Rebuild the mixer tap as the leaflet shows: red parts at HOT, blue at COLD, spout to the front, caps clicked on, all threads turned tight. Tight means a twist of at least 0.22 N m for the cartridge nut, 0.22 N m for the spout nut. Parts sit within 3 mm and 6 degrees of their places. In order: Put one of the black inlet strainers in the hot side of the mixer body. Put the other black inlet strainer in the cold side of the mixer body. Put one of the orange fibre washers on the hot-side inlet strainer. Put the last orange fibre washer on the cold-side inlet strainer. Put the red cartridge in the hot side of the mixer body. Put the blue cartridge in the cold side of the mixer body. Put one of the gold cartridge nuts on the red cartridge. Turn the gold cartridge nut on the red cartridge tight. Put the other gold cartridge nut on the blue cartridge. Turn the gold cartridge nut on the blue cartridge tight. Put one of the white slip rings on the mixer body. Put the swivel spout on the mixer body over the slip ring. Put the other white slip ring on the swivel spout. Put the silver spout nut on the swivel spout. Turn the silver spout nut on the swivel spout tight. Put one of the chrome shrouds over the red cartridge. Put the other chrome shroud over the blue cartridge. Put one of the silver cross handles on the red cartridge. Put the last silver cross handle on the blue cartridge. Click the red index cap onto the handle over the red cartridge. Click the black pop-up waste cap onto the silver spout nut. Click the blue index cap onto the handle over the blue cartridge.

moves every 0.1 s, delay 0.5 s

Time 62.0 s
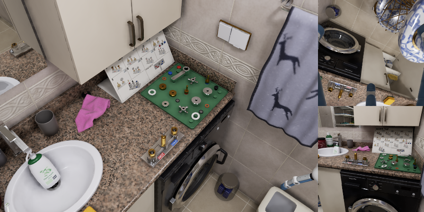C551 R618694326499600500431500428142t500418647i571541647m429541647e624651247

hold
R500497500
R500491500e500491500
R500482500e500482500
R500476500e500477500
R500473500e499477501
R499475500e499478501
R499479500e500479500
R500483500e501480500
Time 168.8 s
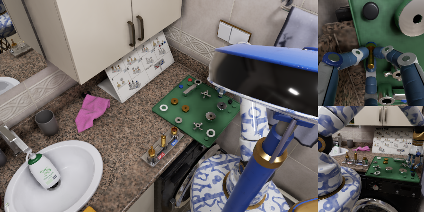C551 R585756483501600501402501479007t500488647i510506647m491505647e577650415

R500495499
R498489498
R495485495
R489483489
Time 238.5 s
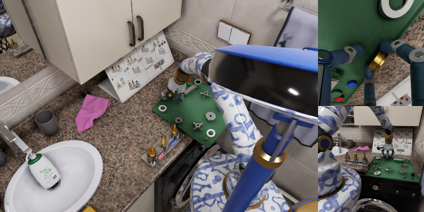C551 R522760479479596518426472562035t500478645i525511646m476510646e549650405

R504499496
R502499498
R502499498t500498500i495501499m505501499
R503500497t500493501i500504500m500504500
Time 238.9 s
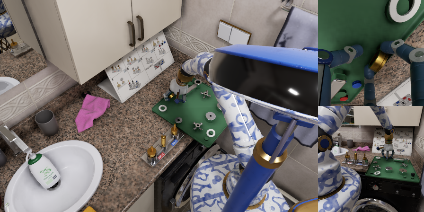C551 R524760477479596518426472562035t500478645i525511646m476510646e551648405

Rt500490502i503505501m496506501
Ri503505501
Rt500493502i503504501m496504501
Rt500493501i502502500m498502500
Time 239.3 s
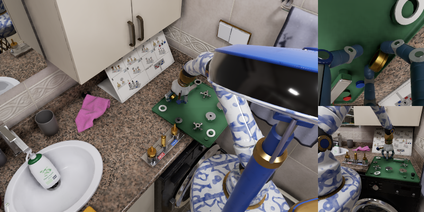C551 R526760475479596518426472562035t500478645i525511646m476510646e552647404

Ri501500500m499501500
Rt500493502
Rt500494502
Rt500494502
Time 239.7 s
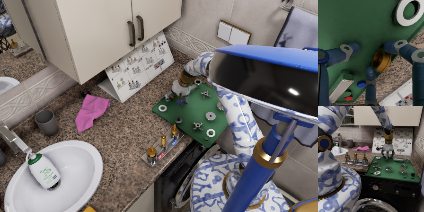C551 R526760475479596518426472562045t500471646i528516647m472516646e553646404

R501500500t500493502
R501499500
R500496500
R500492499
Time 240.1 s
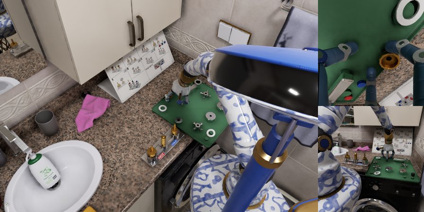C551 R526759475479596518426472562050t500469646i529517647m471517647e553646404

R500488500500498499500t500501500
R500487500499495497500t500504499
R497490503498487493500
R493493506497476488500t500503499
R489496509495469486500
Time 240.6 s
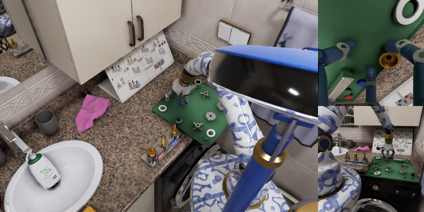C551 R527759475479596518426473562053t500463648i529517647m471517647e553646403

R487497511493467486500
R487498512492466487500e484532519
R487499511490465488500e485537520
R488500509489467490500
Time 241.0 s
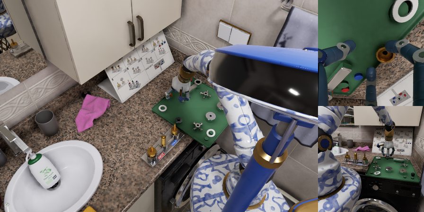C551 R526754475483597515419477555052t500465647i529516647m471517647e552645402

R491501508489470492500
R494504505492479495500
R497509502496489498500
R500512500
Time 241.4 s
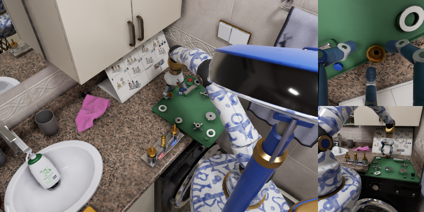C551 R522752479499600501401499511051t500467647i529516647m471517647e546656408

R501514499500499500500
R500513499
R500511499
R502508498
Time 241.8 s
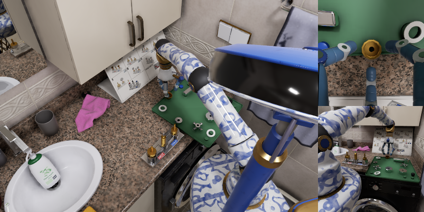C551 R518752482514598489406510468051t500467647i529516647m471517647e542672417

R504505497
R503502497
R502501498
R501500499
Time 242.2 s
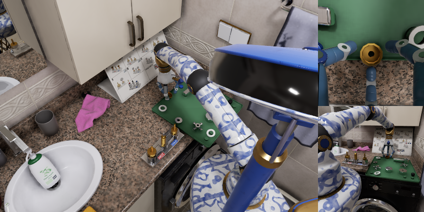C551 R518758482515598488407510465051t500467647i529516647m471517647e541675418

hold
hold
R501500500
hold
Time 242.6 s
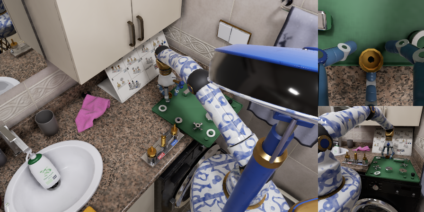C551 R519761481515598488407510465051t500467647i529516647m471517647e541674418

R501499499
R502499498
R502498499
R501497500m501499500
Rm501499500
hold
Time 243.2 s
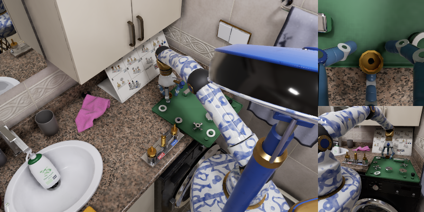C551 R520761480515598488407510465051t500467647i529516647m471517647e541674418

R500498500
hold
R500497499
R501497499m502499499
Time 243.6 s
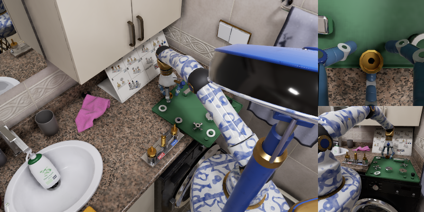C551 R520760480515598488407510465051t500467647i529516647m471517647e542672417

R502496498
R503495498
R503495497m502498500
R503495497
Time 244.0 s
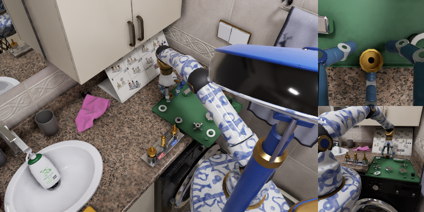C551 R520760480515598488407510465051t500467647i529516647m471517647e542672417

R504495497m502499500
R504495497
R504496497m500501500
R504496497
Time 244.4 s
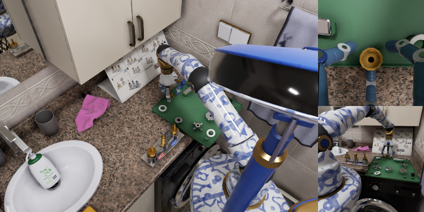C551 R521758479515598489407510465051t500467647i529516647m471517646e542670416

R504496497
R504497496
R504497496
R504497496
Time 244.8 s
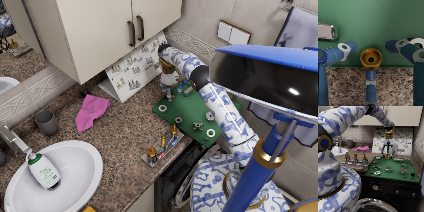C551 R522756478515598489407510465050t500467647i529516647m472516647e543668415

R505498496
R505498496
R505497496
R505497496
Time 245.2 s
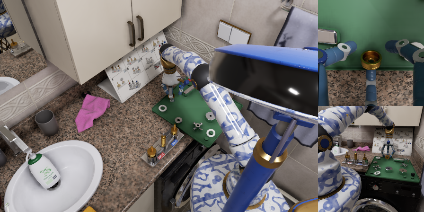C551 R524755477515598489407510465050t500467647i529516647m472517647e544665414

R505498496
R505498496
R505498496
R505499496
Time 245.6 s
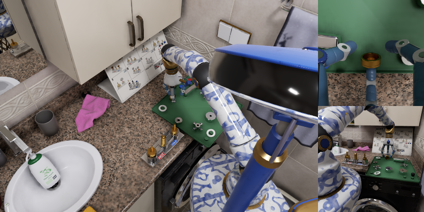C551 R526754475515598489407510465050t500467647i529516647m472517647e544662413

R504500497
R504500497
R503500497
hold
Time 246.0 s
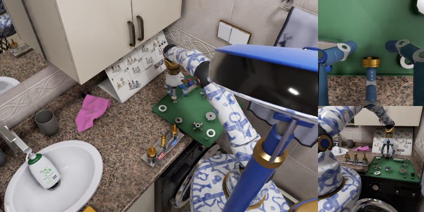C551 R528753473515598489407510465050t500467647i529516647m472517647e545659411

hold
hold
R499502501502500503500t500501500i499500500m500499500
R497505503505500507500
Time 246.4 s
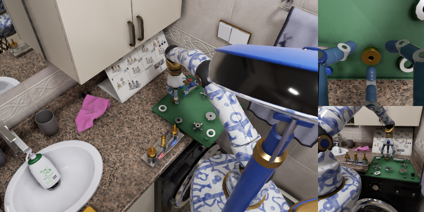C551 R530753472515598488407510465050t500467647i529516647m472517647e546657410

R495510504508500510500
R494513505509500510500
R497513503506500507500
R499511501t500503500i498499500m503499500
R500508500501500501500t500505500i496497500m505498500e497502500
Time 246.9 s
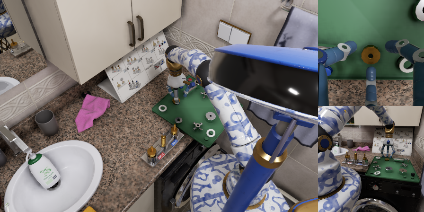C551 R530753472513599490407509465050t500467647i529516647m472517647e547656410

R500505500t500505500m505498500
Rt500505500i496498500m505497500
Rt500505500i496498500m505497500
R500500500t500505500i496498500m505497500
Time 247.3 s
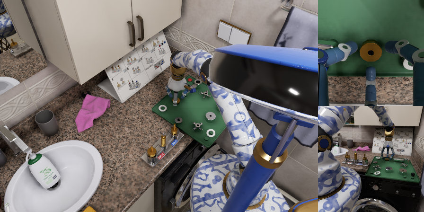C551 R527759474501600500406501465049t500468647i528516647m472516647e550653409

Rt500500499i498499500m502499500
Rt500505498i494496497m506496497
Rt500510496i488493495m512493494
Rt500514495i483490492m517490491
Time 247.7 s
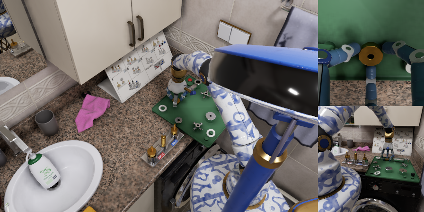C551 R527761474500600501406500465039t500473647i525514647m477514647e549654409

R500498500
R500495499
R500489498
R500484495500497500500
R499480487500488500500
R498478478500480500500
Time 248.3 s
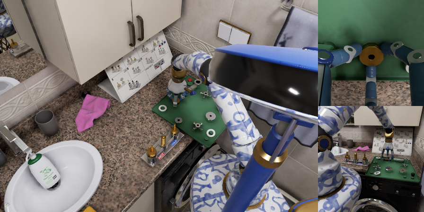C551 R527761474500600501406500465032t500476646i522512646m480512646e549654409

R498477468500474500500
R496478459500470500500
R495476451500469500500
R495475447499469499500
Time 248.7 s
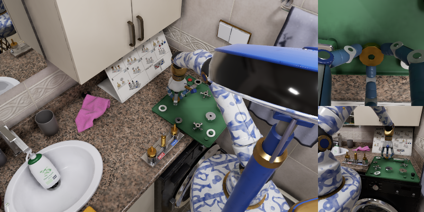C551 R527756472500600501408500462032t500476646i522512646m480512646e550651408

R496476448499469499500
R496478453499469499500
R496482459499468500500
R497486464499468500500
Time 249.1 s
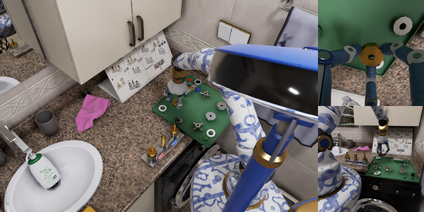C551 R526747457499600502430501429032t500476646i522512646m480512646e555640398

R498491471499469499500
R498495477499471499500
R498498484499477500500
R499499490499485500500
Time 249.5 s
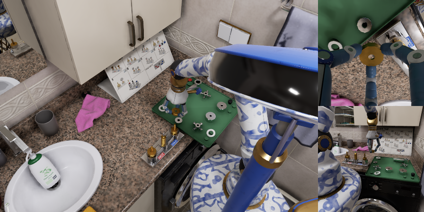C551 R524737436499600502469502405032t500476646i522512646m480512646e563629382

R500499496499492500500
hold
R500500500
hold
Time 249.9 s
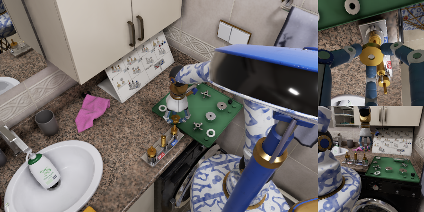C551 R523734424500600501514501401032t500476646i522512646m480512646e568625375

hold
hold
R500503500m515491493
R500509500
R500517500e491504505
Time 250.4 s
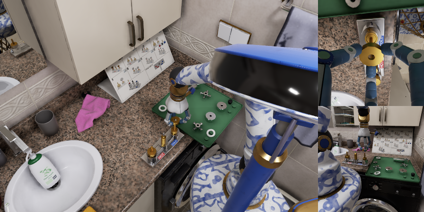C551 R523734422499600501524501403032t500476646i522512646m480512646e568625374

R500522500
R499522500
R500521500
R500517500
R500513500
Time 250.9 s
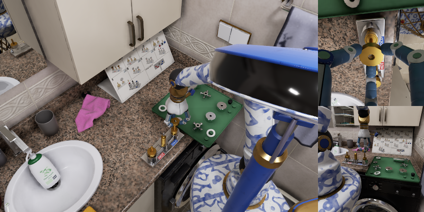C551 R522736422499600500524501403032t500476646i522512646m480512646e568625375

R501508500
R501505500
R500502500
hold
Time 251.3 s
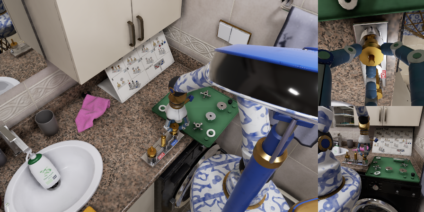C551 R522746422500600500524500403032t500476646i522512646m480512646e563628379

hold
R500501500500522500500t500521489i474485484m525484484
R500501500500544500500t500532481i463478471m537478471
R500501500500552500500t500533480i461477469m538476468
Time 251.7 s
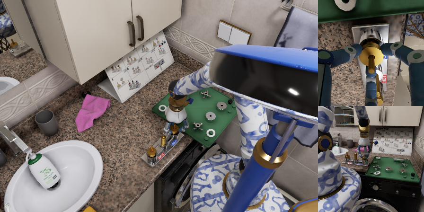C551 R522749422499600501524501403032t500476646i522512646m480512646e562629381

R500500499500552500500i461478469
R500500499500553500500t500532480
R500500500500552500500
R500500500500552500500
R500500499500552500500e489501493
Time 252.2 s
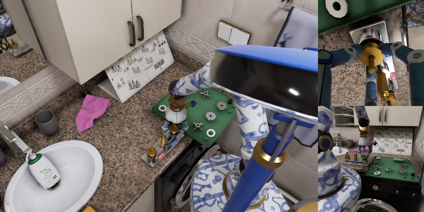C551 R522749423499600501492501400031t500477646i522512646m480512646e560629380

R500500499500551500500
R499500499500552500500
R499500500500552500500
R499500500500552500500
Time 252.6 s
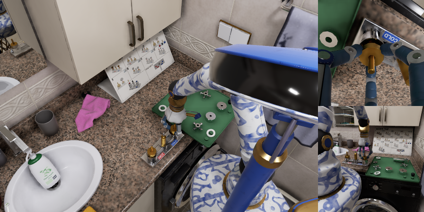C551 R522750423500600501425501434030t500477646i521512645m480511646e558629378

R499500500500552501500
R499500500500552501500
R499500500500552500500e489504491
R499500501500552500500
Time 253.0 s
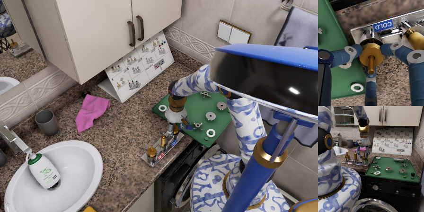C551 R523750422500600501400500505030t500477646i521512645m480511646e554629375

R499500501500552500500
R499500501501552500500
R499500501501552500500
R499500501501552501500m539478468e486505490
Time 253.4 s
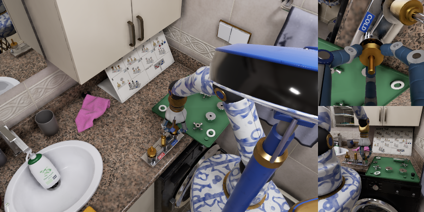C551 R523750422500600501433499574030t500477645i521512645m480511646e551630372

R500500501500551501500
R500500501500551500500
R500500502501552500500
R500500501501552500500
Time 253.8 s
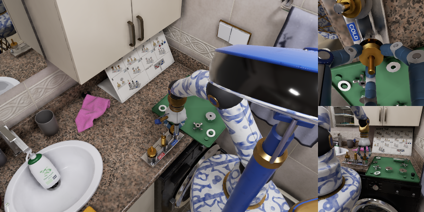C551 R522750422500600500504500600030t500477646i521512645m480511646e546631368

R500500502500552500500
R500500502500551500500e482512487
R501500501501552500500
R501500501501553500500
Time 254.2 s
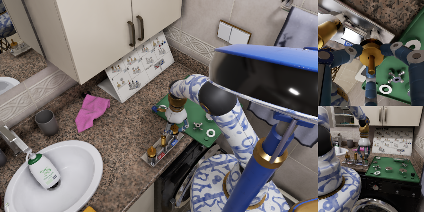C551 R522750422499600500573501568030t500477645i521512645m480511646e541633364

R501500501500552500500
R501500501500548500500t500525486i469482479m531482478
R501499501500530500500t500509496i488493495m512493495
R502498500500511500500t500499500i500500501m500500501
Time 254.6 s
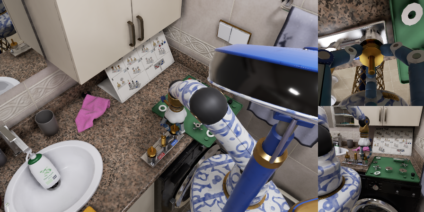C551 R522750422499600500600501498030t500478645i521512645m480511646e534637359

Rt500499500i501501500m499500500
R501499500500496499500t500499500m499501500
R501499500500478499500t500499499i502501499m499501499
R501499500500459500500t500497499i503502499m498502499
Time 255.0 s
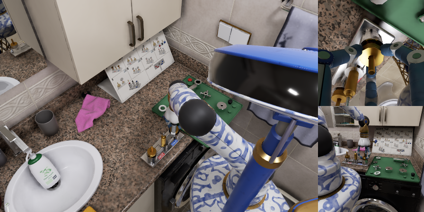C551 R522750422499600500571501430031t500477645i521512645m480512646e527642354

R500500500500451500500e515488511
R500500500500449500500t500498500i501501500
R499500499500448500500i501500501m498501500
R500499500500448500500t500499501i501500501
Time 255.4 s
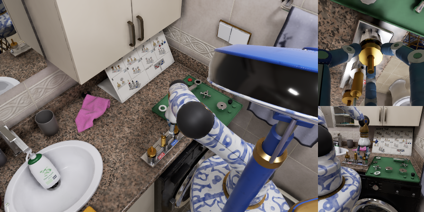C551 R522749422499600500565501424036t500474646i522513646m477513647e527643354

R500499500499449500500t500499501
R500500500499448500500t500499501e513493510
R500500500500449500500i501501500
R500499500500449500500t500499500
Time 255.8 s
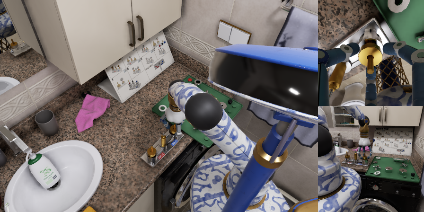C551 R522749422500600500598500481041t500471645i525515645m476514646e533638358

R501499500500449500500m499500500
R500500500500448501500
R500500499499448500500
R500500500499448500500e508497508
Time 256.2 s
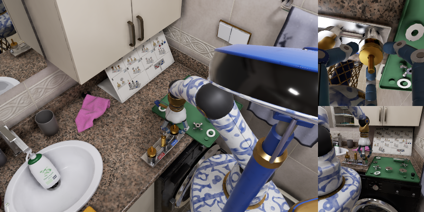C551 R522749422500600500583500556044t500470646i526515646m474515646e540634363

R500500500500449500500
R500500500500449500500
R500499500500449500500
R500499500500449500500
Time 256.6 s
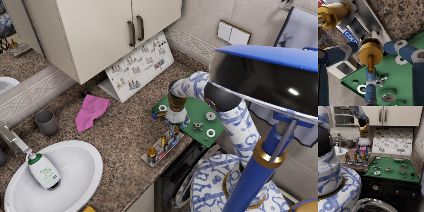C551 R522749422499600501521500598046t500469646i527516646m473515646e546631367

R500500500500449500500
R500500500500449500500
R500500500499449500500e505499505
R500500500499449500500
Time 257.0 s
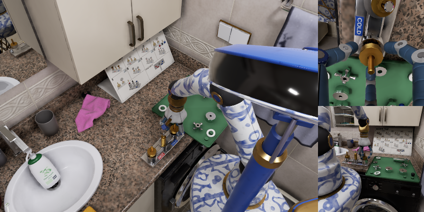C551 R522749422500600500446500584046t500469646i527516646m473515646e550630371

R500500500500448500500
R500500500500449500500
R500500499500449500500
R500499500500448500500
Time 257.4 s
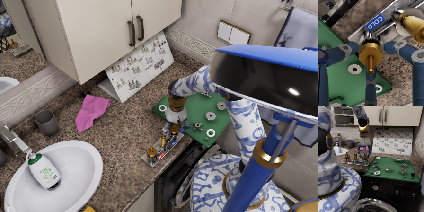C551 R522749422500600501403500523046t500469646i527516646m473515646e554629374

R500499500500448501500
R500500500500449501500t500502500i498499500m502500500
R500500500500449500500t500504500i497498500m504498500e505500503
R500500500500452500500t500504500i497498500
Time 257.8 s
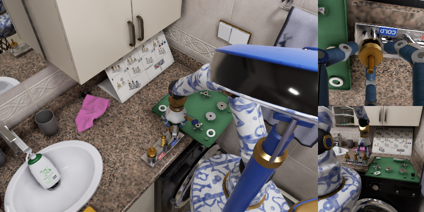C551 R522749422500600500414500449046t500469646i527516646m473515646e557629377

R500499500500470500500t500504500i497498500m503498500
Rt500504500i497498500m503498500
Rt500504500i497498500m503498500
Rt500499500i496498500m503498500
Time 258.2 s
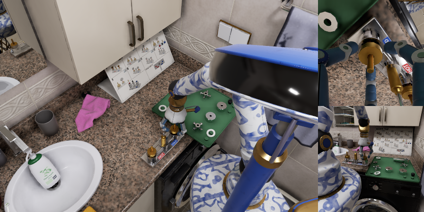C551 R522749422499600500474500403045t500469646i526516646m473515646e560629380

R500500499500503500500t500501500i499500500m501500500
R500500499500521500500t500515494i484490492m516491492
R500500500500541500500t500528486i469482480m530482480
R501500500500550500500t500536478i460477467m538477468
